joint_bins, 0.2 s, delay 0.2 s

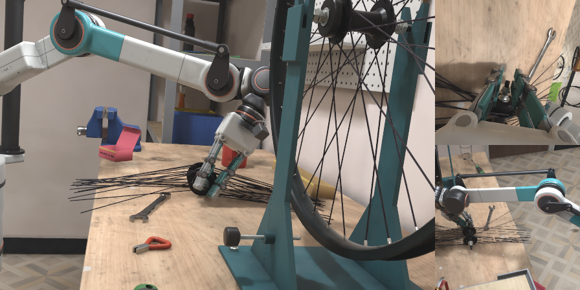R joints -17 62 101 -23 110 -120, 789 133 40, -22 -46 -86, -68 -56 47, 23. Torso joints 18. Camera 1303 -673 275, -52 84 -15, 84 54 10

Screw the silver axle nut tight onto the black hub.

136 96 150 151 80 132 49 128
